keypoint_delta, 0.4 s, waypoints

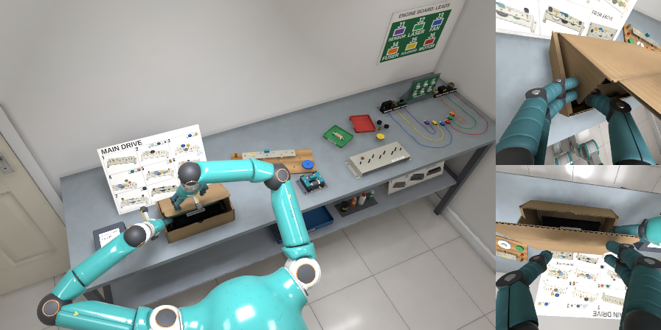R -200 1098 780, -13 95 27, -85 4 -53, 81, tips 0 -49 146, 12 49 147, -12 48 147. L -310 1231 768, 20 70 69, 92 -38 12, 0, tips 0 8 145, 12 -8 146, -12 -8 147. Base. Camera 1345, 1 76 65, 100 -1 0

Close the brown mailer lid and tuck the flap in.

R498524505504501502496501497t500500500i500500500m500500499 L499502501507499498498503497t500476486i500510498m500516493 B500500500
